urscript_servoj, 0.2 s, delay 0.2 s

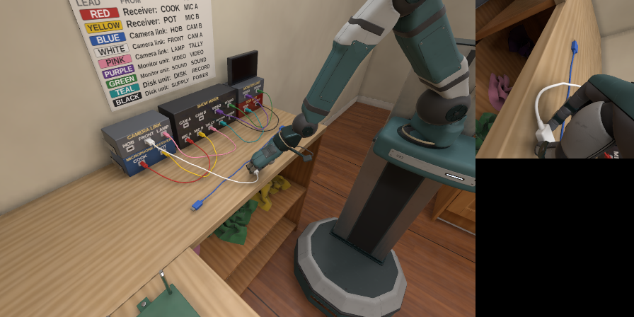R joints 49 35 127 -27 -41, 391 -392 15, -13 -45 -88, 96 -29 0, 9, tips 15 28 124, 15 61 126, 6 44 71. Torso joints 650. Base. Camera 880 -35 540, -58 -53 -62, -67 74 0
servoj([0.8492, 0.6083, 2.2120, -0.4688, -0.7186])
rq_move(231)
set_thumb([0.015, 0.028, 0.124])
set_index([0.015, 0.061, 0.126])
set_middle([0.006, 0.044, 0.071])
set_torso([0.650])
set_base([0.000, 0.000, 0.0000])

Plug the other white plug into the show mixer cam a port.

servoj([0.8235, 0.6971, 2.3172, -0.8868, -1.0754])
rq_move(241)
set_thumb([0.015, 0.030, 0.124])
set_index([0.015, 0.059, 0.125])
set_middle([0.006, 0.043, 0.071])
set_base([0.000, 0.000, -0.0001])
